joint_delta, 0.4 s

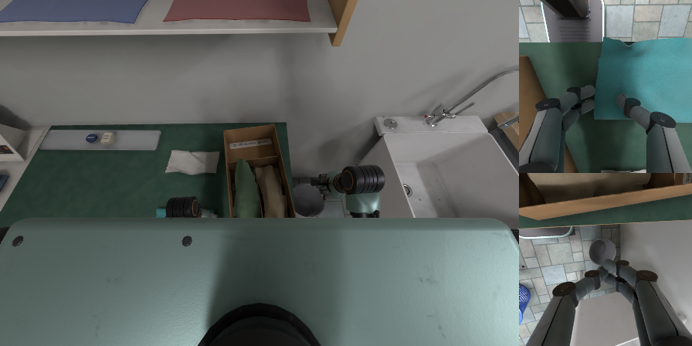R joints -24 4 139 6 -101 4, 325 -233 157, 25 5 -97, 97 0 25, 0, tips 0 -4 145, 12 5 146, -12 4 146. L joints -36 -6 125 -4 -89 -96, 220 220 36, 0 0 -100, 4 100 0, 30, tips 0 24 146, 12 -23 146, -12 -23 147. Torso joints 851. Base. Head 0 66. Camera 110 0 770, 41 0 -91, 0 -100 0

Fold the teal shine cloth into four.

R500500500500500500501t500502500i500499500m500499499 L501494466495534493499t500500500i500500500m500500500 B500500500
